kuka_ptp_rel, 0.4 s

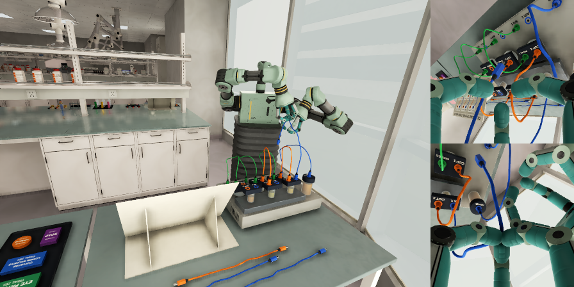R joints 119 12 -99 78 -72 88 114, 485 77 432, -9 41 -91, -21 88 42, 0, tips 0 -9 133, 6 4 133, -6 3 133. L joints 75 39 -44 125 -124 116 152, 425 95 356, 17 -51 -84, -26 80 -54, 23, tips 0 20 133, 17 -9 132, -17 -10 133. Torso joints 416. Base. Camera 1542 -283 658, -94 -1 -33, -2 100 4

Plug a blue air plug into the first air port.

R: GRIP(12.9)
L: GRIP(22.7)
